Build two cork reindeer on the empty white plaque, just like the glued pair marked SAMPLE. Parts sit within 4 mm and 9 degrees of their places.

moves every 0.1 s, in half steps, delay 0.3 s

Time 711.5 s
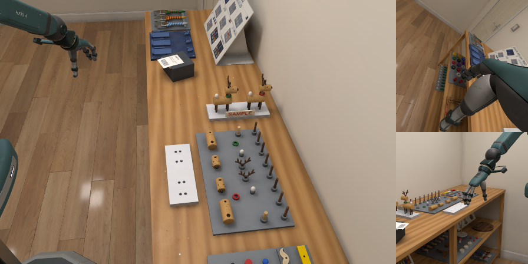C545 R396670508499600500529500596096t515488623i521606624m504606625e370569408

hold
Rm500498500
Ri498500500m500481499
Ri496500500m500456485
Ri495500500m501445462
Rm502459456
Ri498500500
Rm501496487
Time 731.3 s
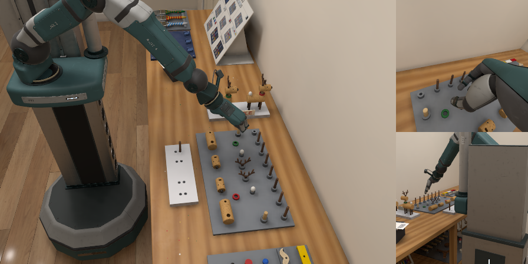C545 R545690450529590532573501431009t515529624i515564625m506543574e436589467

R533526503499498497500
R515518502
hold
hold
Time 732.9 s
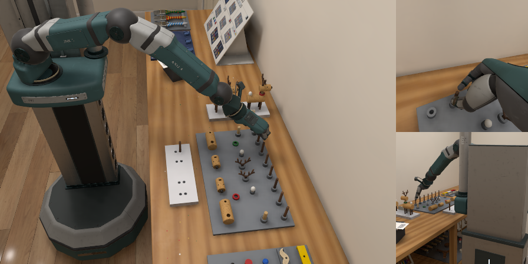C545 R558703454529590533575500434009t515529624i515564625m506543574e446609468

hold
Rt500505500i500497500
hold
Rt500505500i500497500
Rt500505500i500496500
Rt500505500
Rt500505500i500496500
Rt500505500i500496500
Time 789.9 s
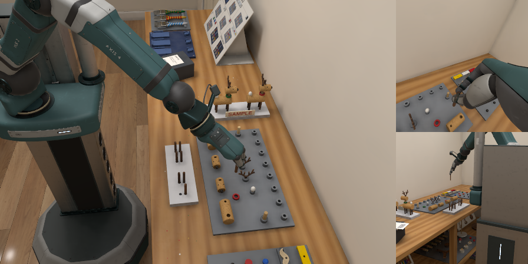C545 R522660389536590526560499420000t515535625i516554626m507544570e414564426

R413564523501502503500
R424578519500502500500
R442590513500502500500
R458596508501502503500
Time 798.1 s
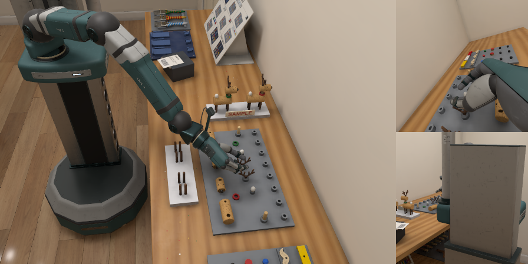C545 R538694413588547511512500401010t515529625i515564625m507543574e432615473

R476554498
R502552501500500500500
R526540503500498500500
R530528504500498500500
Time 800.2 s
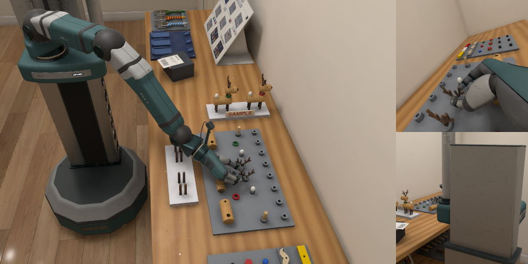C545 R538709414588547511512500401005t515533625i515562625m507543574e434627472

Rt500505499i501496500
Rt500505499i500496500
Rt500504500i500496500
Rt500499500i500499500
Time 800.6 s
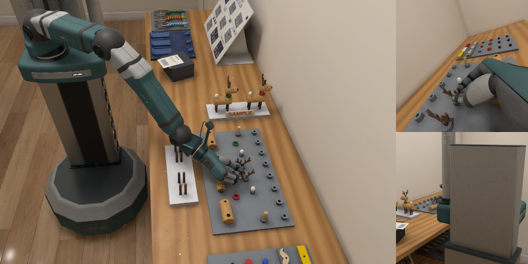C545 R538709414588547511512500401000t515539625i516557625m507543574e434627472

R500500500t500504498i501495498m500501499
Rt501509496i502491496m500500497
Rt501513495i502489495
R500492500m500500497
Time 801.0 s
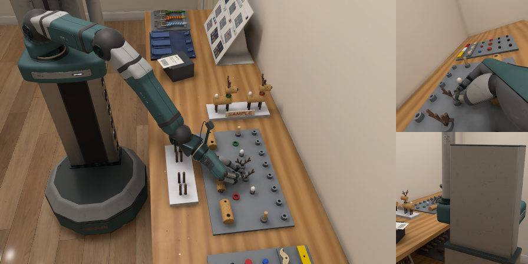C545 R538709414588547511512500401000t515540625i516556626m507543574e434627472

R500478500t501511496m500500497
R494460499m500500497
R483446497500502500500m500500497
R462444490503506499500m500500497
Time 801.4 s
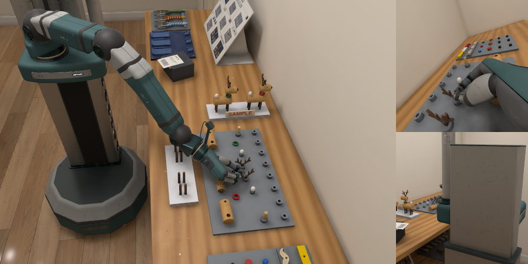C545 R539707414588547511512500401000t515541623i517554624m507543570e434625472

R434458482506510501500
R419478481508512502500m500500497
R422494483508510502500
R437510484506508501500
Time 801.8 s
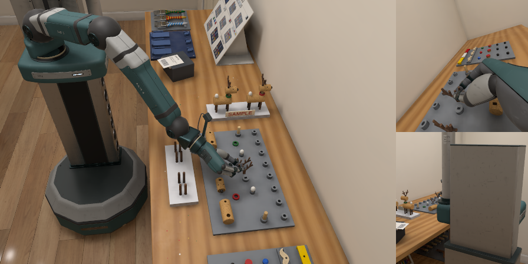C545 R530697411588547508508502400000t515541624i517554624m507543566e430612471

R458522489503506502500m500501498
R476520493502504501500
hold
R498502499
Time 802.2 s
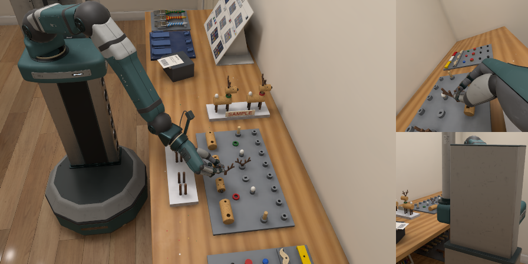C545 R517698408588548504502506400000t515541624i517554624m507544564e425606469

hold
hold
R499502502
R501506503502500501500
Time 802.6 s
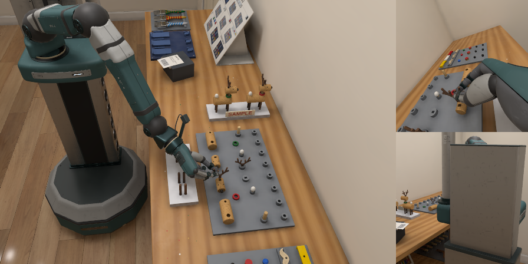C545 R516699407588548504501507400000t515541624i517554624m507545563e425606469

R502510504
R503510502
R503510502
R501512503499500502500
R499512502
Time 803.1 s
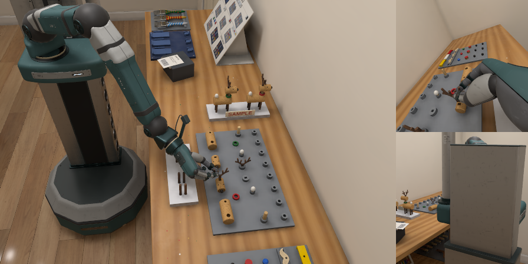C545 R516701408588548505501507400000t515541624i517554624m507545563e426607468

R500510500500500500500
R500510500
R500512500
R500510500
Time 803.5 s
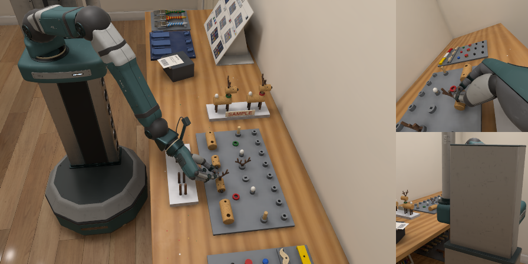C545 R516703408587549505502507400000t515541624i517554624m507545563e426609468

hold
hold
R500500500t502508497i501493498
R500498500t500503499i500498499
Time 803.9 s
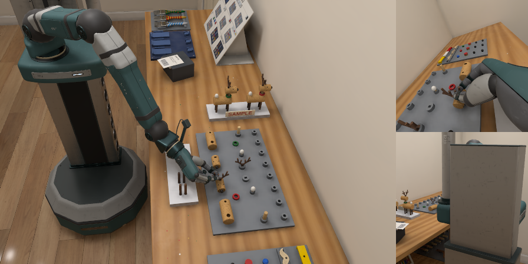C545 R516705408587548505501507400000t515541624i517554624m507545563e427611468

R500496500t500499500i500501500
R497492501t500497500i500503500
R484490500500502500500t500495500i500504500
R473484498t500489500i499509500m500501503
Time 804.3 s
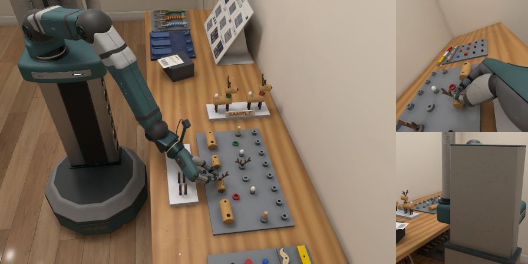C545 R517705408587548505501507400000t515541624i517556625m507545563e427610468

R469468501500502500500i499507501m500499504
R477454508m499499508
R513454526497494498500i499501500m499500505
R550466545494488499500t500499501m500501504
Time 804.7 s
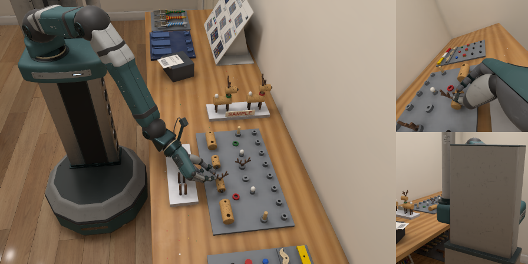C545 R513702408587549504500507400005t515533624i516562625m507545564e424605468

R571490557494484499500m500500502
R571510557494484499500m500500502
R558528547495488497500m500500502
R543540537497490498500m500500502
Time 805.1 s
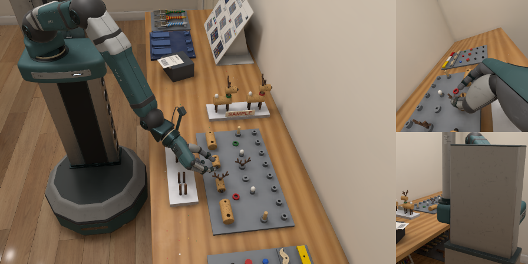C545 R517694415587548507505504400011t515529624i515565625m506544571e426601473

R526542522497494498500
R514536512m500500502
R504522505m500500501
R501508503500500500500
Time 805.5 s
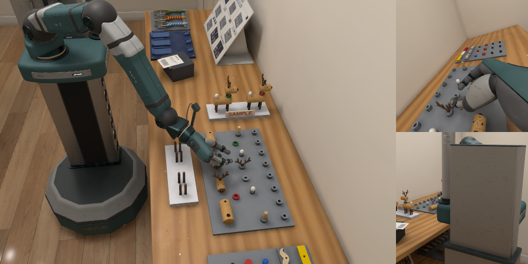C545 R529702424587548513514501401011t515529625i515565625m506544573e432610475

hold
R498500499
hold
hold
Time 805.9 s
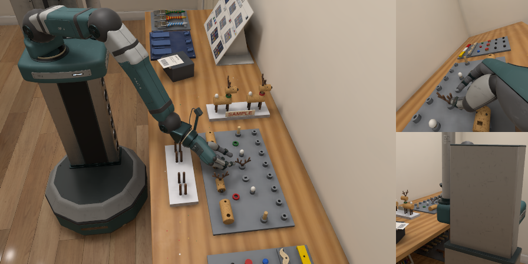C545 R530704425587547513515500401011t515529625i515565625m506544574e433613475

R515510502500498500500t500501500
R530522504
R535524504500496500500
R528518504
R514508504
R504502500
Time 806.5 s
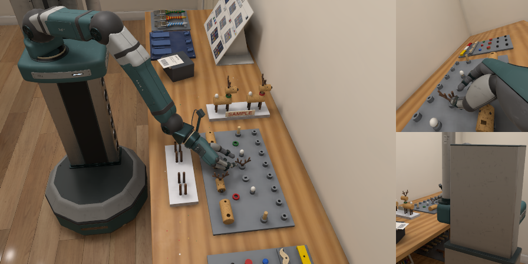C545 R534708426587547514516500401010t515529625i515565625m506544574e434618475

hold
hold
R498500499t500506500i500496501
hold
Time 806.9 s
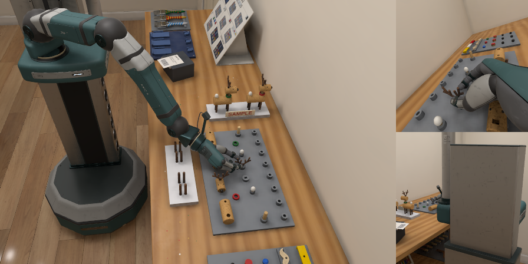C545 R537709426587547515517500401010t515530625i515565625m506544574e435621476

Rt500506500i501495500
Rt500505500i501492500
Rt500505500
Rt500505500i501493500
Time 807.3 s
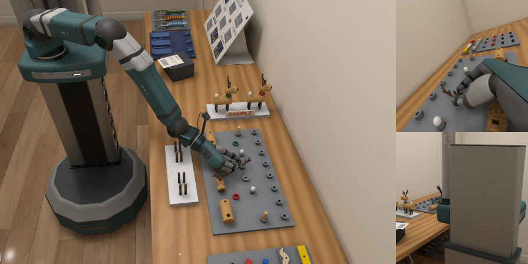C545 R537709426587547515517500401003t515535625i515561626m506544574e435621476

R497496501t500505500i501494499
R497484501t500504498i501493498
R497468501t501508496i502490496m500500497
R489452503t501512495i502487495
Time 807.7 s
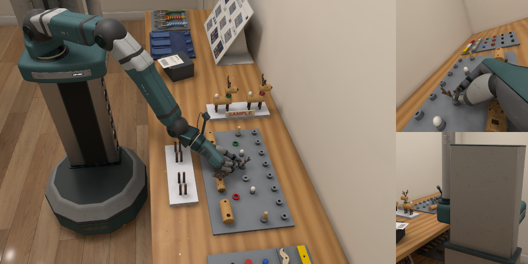C545 R536709426587547515517500401000t515539625i516554626m506544574e435620476

R474444506502502501500m500500497
R446450513504504500500t502514495i502488495m500500497
R422468519507506500500m500500497
R416488521508506502500m500500497
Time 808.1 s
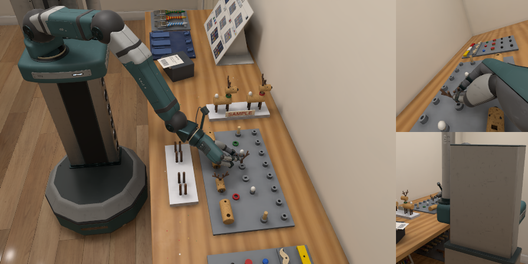C545 R534700426587547515516501401000t515539624i517552626m506544571e433611476

R427504518508506502500m500500497
R448518514i501487495m500500497
R467524509503502499500
R485516505502502501500m500500497
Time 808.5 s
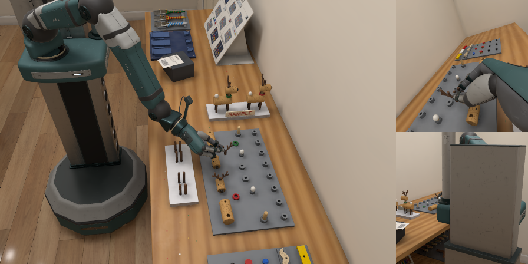C545 R516697430587547513511506401000t515540624i518553626m506544567e427599477

R496506502502500501500
hold
Rm500501499
hold
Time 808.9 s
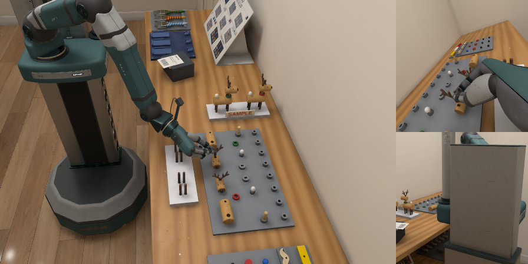C545 R513700431587547512510507401000t515540624i516553626m506544564e427599477

R500504500
R501508503
R501510503501500498500
R501510503
R502510501
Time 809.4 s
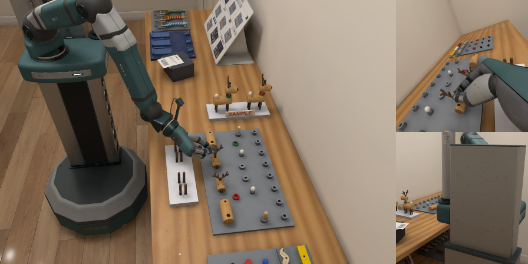C545 R513701431587547513510507401000t515540624i516553626m506545563e427599476

R502510501
R500510500
R500510500
R500512500
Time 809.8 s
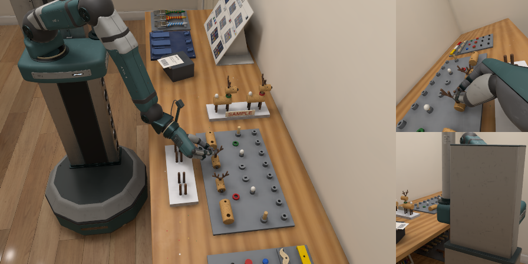C545 R514703432588547513510508401000t515540624i516553626m506545563e428601476

R500512500
hold
hold
hold
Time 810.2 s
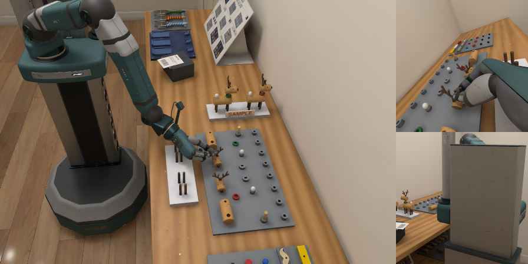C545 R514705432588546513510508401000t516540624i516552626m506545563e429603476

Rt502510497i502491497
R498500499t501503499i501497499
R500496500t500499500i500501500
R497492501t500497500i499503500
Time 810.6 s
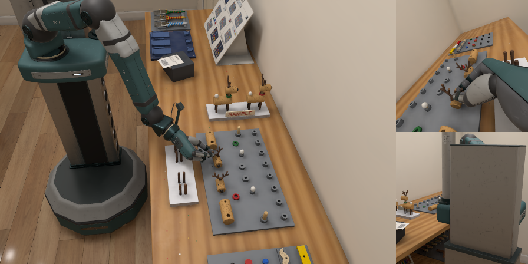C545 R514705432588547513510508401000t516540624i517553626m506545563e429603476

R485490498500502500500t500495500i499505500
R471484497t499488500i498513500m500498503
R471466502498502503500t500491500i499511499m500499503
R484450512498498508500t499495500i499506500m500499508
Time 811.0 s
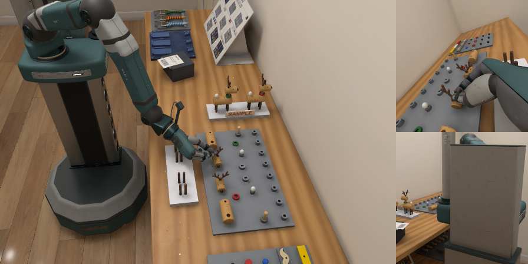C545 R512704432588547512510508401000t516537624i516556626m507545563e428602476

R513450529494488515500t500499500i500501500
R541460545490480522500m500500504
R555474553490476524500m500500502
R557482554489474526500m500500502
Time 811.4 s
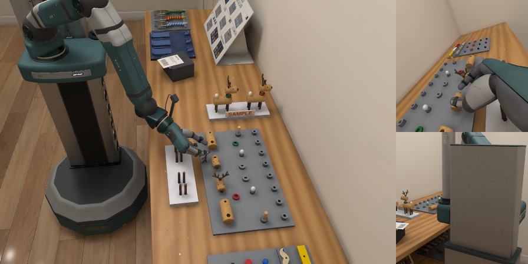C545 R509696434584552514512506401011t515528624i515566626m507543570e424592479

R556490555488474525500
R556494555489472523500m500500502
R556500555489474523500
R554504554489472523500
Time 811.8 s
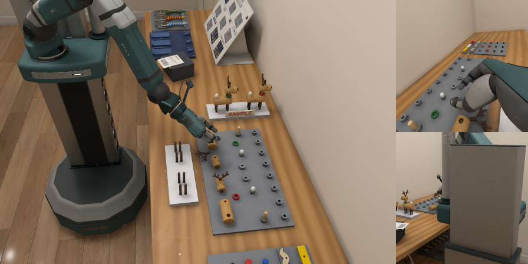C545 R522692447568569524532501405011t515528624i515565626m507543573e426589485

R552510553488474521500
R550518550490476517500
R536526537492482514500
R523528525495488509500
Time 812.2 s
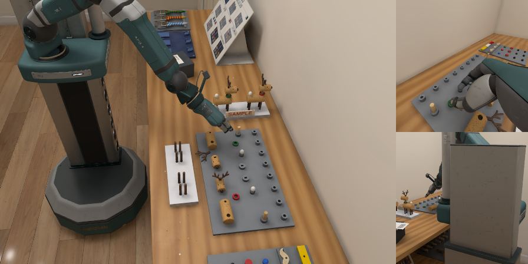C545 R532694458550581529550500413011t515528624i515565626m507543574e430592490

R509518512498494503500
hold
hold
R500500500
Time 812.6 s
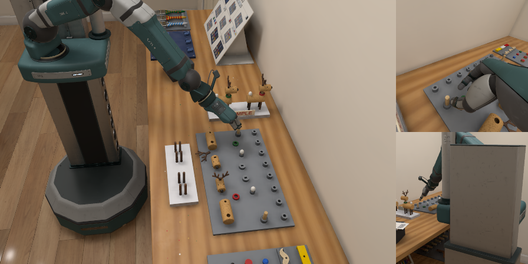C545 R536699463543585530556501417011t515528624i515565626m507543574e434597492

R502502501
R510508506500498500500
R521516512498496499500
R522526513
R517530510
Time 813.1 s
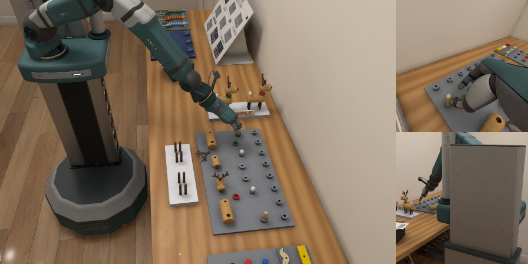C545 R537700463543585530557501418011t515528624i515565626m507543574e434598492

R506528506500500500500
R501522503
R500514500
hold
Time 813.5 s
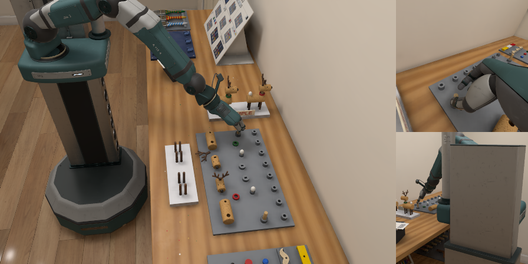C545 R541705466543585531558500419011t515528624i515565626m507543574e437604493

hold
hold
Rt500505500i500494500
hold
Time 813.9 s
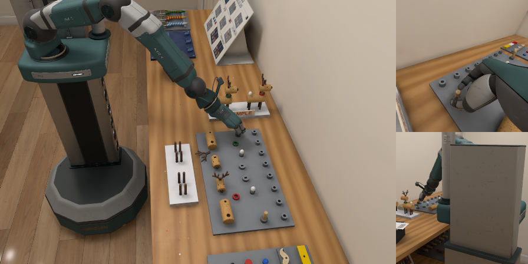C545 R541708466543585531558500419011t515528624i515565626m507543574e438605492

Rt500505500i501494500
Rt500504500i501494500
Rt500504500i501494500
Rt500504500i501494500
Rt500503499i500496498
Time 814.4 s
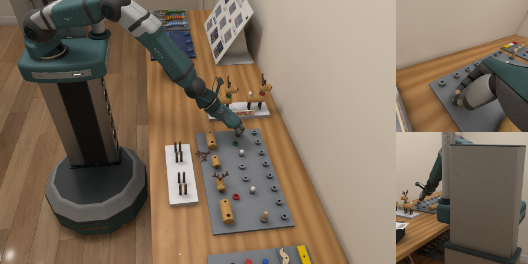C545 R541708466543585531558500419002t515534625i516558626m507543574e438605492

R498500499t500504498i500495497m500500498
R498490499i500496498m500500497
R500472500m500500497
R496452500m500500497
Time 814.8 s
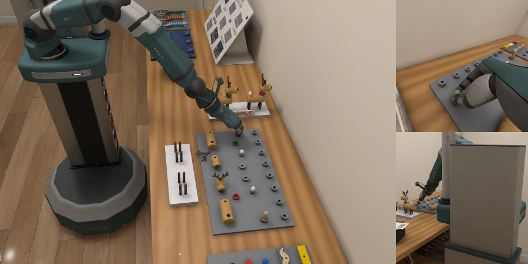C545 R541708466543585531558500419001t515534625i516556626m507543573e438605492

R492434498
R475434483500504500500
R447448464500508500500
R424470451500512500500
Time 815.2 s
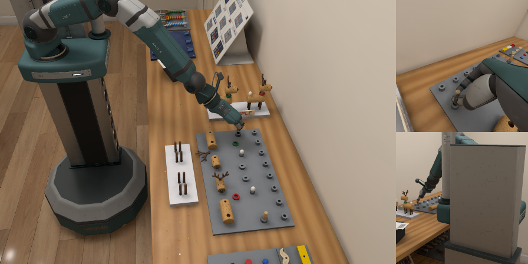C545 R540696465543585530558500418001t515534624i516556626m507543570e435598493

R419488448500512500500
R424502451500512500500
R435512457499510502500
R449522468499508502500
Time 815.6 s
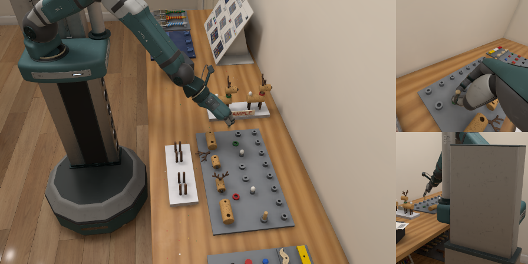C545 R526691456546585527552499414001t515534624i516556626m507543569e427587490

R468526479
R482522487500504500500
R492512493
hold
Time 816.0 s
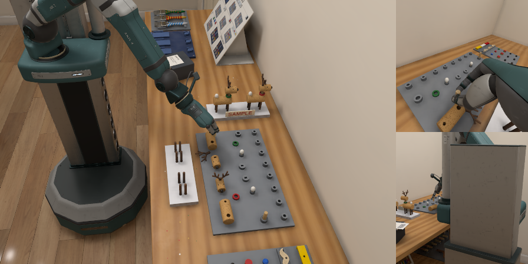C545 R516695449547585524547499412001t515534624i516556626m507543569e424586487

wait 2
R500502500
R502506501
R502510501498498499500
R502510501
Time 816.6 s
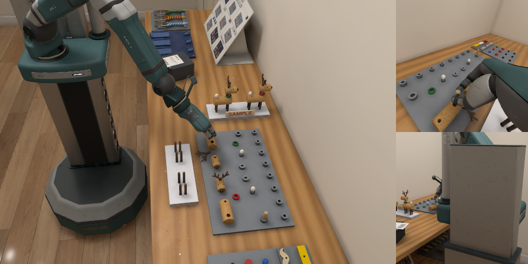C545 R515696448547585524546499411001t515534624i516556626m507543569e424586486

R502510501
R502510501
R500512500
R500512500
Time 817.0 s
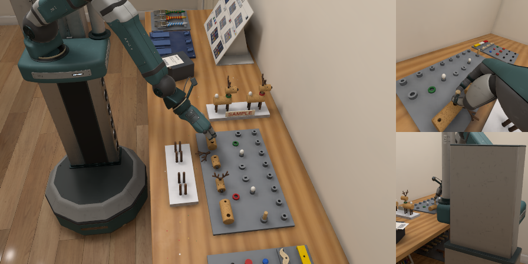C545 R515698449547585523546498411001t515534624i516556626m507543569e425588486

R500512500
R499510502
R497510501
hold
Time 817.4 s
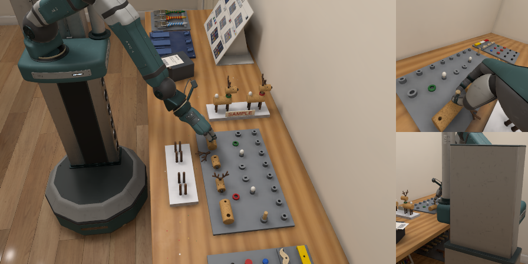C545 R516701449548585523547498412001t515534624i516556626m507543569e426590485

hold
R500500500
hold
Rt500503500i500497499m500500499
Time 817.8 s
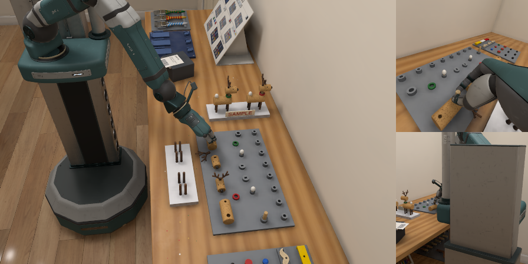C545 R515703449548585523547498412001t515534624i516556626m507543569e427590485

Rt500501500i500499500
R500498500t500499500i500501500m500500501
R500494500t500497500i500503500m500500501
R500492500t500495500i499505500
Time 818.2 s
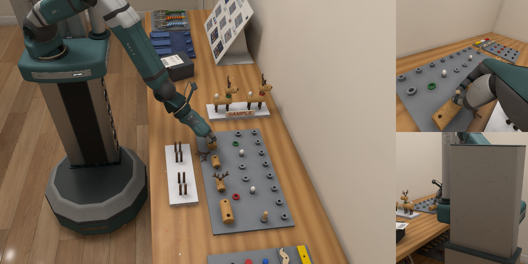C545 R515703449548585523547498412001t515534624i516556626m507543569e427590485

R500482500t500493500i499509500m500500502
R499472497498500499500t500497500i499506500
R497460482498502499500m500500502
R493456464499504502500m499500502
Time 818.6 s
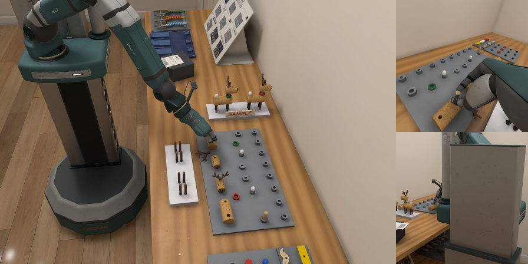C545 R515701449548585524547498412007t515530624i515560626m507543570e426589486

R490462437500508504500m499500502
R485474415499510506500
R483486405497510505500m500500501
R483492402497510505500
